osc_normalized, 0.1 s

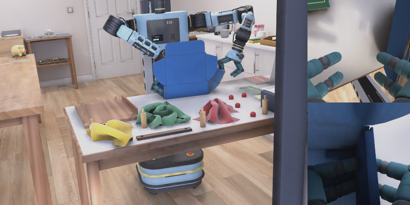R 535 -101 10, 60 -18 -78, -2 -98 21, 4, tips 19 -6 106, 19 14 108, -19 11 106, -19 -9 103. L 460 260 66, 1 -42 -91, 2 -91 42, 50, tips 18 33 117, 19 -33 116, -19 -33 116, -19 33 116. Base. Camera 2247 -413 491, -95 14 -28, 17 98 -7

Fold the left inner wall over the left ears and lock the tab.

[0.000, 0.000, 0.000, 0.000, 0.000, 0.000, 1.00, 0.000, 0.000, 0.000, 0.000, 0.000, 0.000, 0.000, 0.000, 0.000, 0.000, 0.000, 0.000, 0.000, 0.000, 0.000, 0.000, 0.000, 0.000, 0.11, 0.000, 0.000, 0.000, 0.000, 0.000, 0.000, 0.000, 0.000, 0.000, 0.000, 0.000, 0.000, 0.000, 0.000, 0.000]
